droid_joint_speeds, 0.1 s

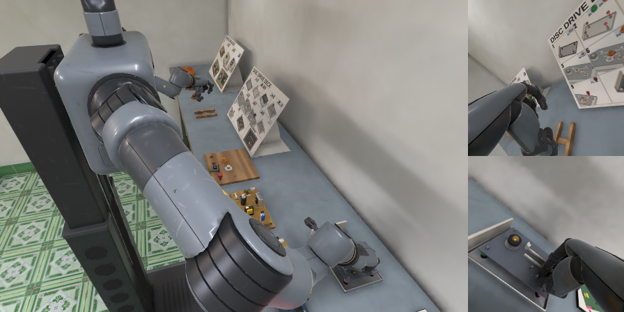R joints 38 79 -85 99 0 -23 99, 548 -356 46, 7 0 -100, 100 0 7, 0, tips 16 38 123, 24 54 125, 6 53 124, -14 43 57. L joints -55 68 12 112 -12 -36 97, 359 620 151, 20 28 -94, -74 -59 -33, 20, tips 17 -21 108, 26 -71 109, 6 -44 74, -13 -40 66. Torso joints 769. Base. Camera 131 -642 714, 23 77 -60, 96 -29 0

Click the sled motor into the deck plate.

[0.03, 0.02, -0.01, 0.01, 0.05, 0.01, -0.03, 1.00, 0.000, 0.000, 0.000, 0.000, 0.000, 0.000, 0.000, 0.000, 0.000, 0.000, 0.000, 0.000, 0.02, 0.00, -0.02, -0.01, -0.01, 0.00, 0.00, 0.79, 0.000, 0.000, 0.000, 0.000, 0.000, 0.000, 0.000, 0.000, 0.000, 0.000, 0.000, 0.000, 0.001, 0.000, 0.000, 0.00]
